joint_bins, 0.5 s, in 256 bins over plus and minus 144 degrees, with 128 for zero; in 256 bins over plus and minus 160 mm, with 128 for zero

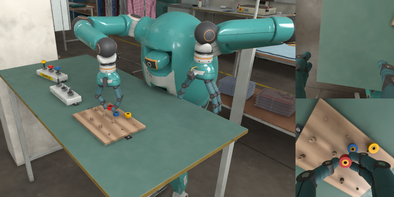R joints 114 30 -81 82 97 -85 -46, 489 50 62, -1 1 -100, -53 85 1, 17, tips 0 -18 145, 12 16 146, -12 16 147. L joints 86 111 -56 128 -70 87 -48, 352 361 140, 0 0 -100, 0 -100 0, 126, tips 0 75 145, 12 -74 147, -12 -74 147. Torso joints 427. Camera 1068 763 531, -67 -60 -43, -67 74 2

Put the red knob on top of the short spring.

125 141 129 139 128 128 107 5 128 128 128 128 128 128 128 128 128 128 128 128 128 128 128 128 255 128 128 128 128 128 128 128 128 128 129
